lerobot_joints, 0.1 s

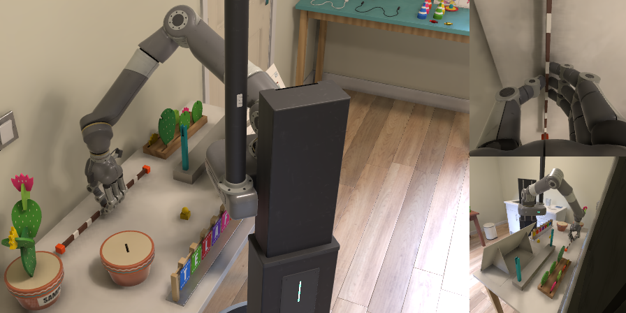R joints -23 63 47 104 -80 53 -132, 332 457 839, 0 0 -100, -72 -69 0, 0, tips 0 -15 175, 30 8 178, 0 9 178, -30 10 178. Torso joints 841. Base. Camera -1173 540 2001, 78 -27 -56, -32 -95 1
{"j1.pos": -22.7, "j2.pos": 62.9, "j3.pos": 47.2, "j4.pos": 104.0, "j5.pos": -79.8, "j6.pos": 53.2, "j7.pos": -132.0, "grip.pos": 0, "thumb_x.pos": 0.0, "thumb_y.pos": -14.5, "thumb_z.pos": 175.5, "index_x.pos": 30.3, "index_y.pos": 8.4, "index_z.pos": 177.9, "middle_x.pos": 0.0, "middle_y.pos": 9.0, "middle_z.pos": 178.2, "ring_x.pos": -30.3, "ring_y.pos": 9.8, "ring_z.pos": 177.5, "t1.pos": 840.6, "forward.pos": 0.0, "left.pos": 0.0, "turn_left.pos": 0.0}

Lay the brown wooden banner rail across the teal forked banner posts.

{"j1.pos": -21.3, "j2.pos": 59.4, "j3.pos": 49.9, "j4.pos": 106.0, "j5.pos": -77.4, "j6.pos": 55.8, "j7.pos": -132.1, "grip.pos": 0, "thumb_x.pos": 0.0, "thumb_y.pos": 5.2, "thumb_z.pos": 166.0, "index_x.pos": 30.3, "index_y.pos": -2.0, "index_z.pos": 173.4, "middle_x.pos": 0.0, "middle_y.pos": -2.0, "middle_z.pos": 173.9, "ring_x.pos": -30.3, "ring_y.pos": 1.3, "ring_z.pos": 173.6, "t1.pos": 840.5, "forward.pos": -0.1, "left.pos": 0.0, "turn_left.pos": 0.0}
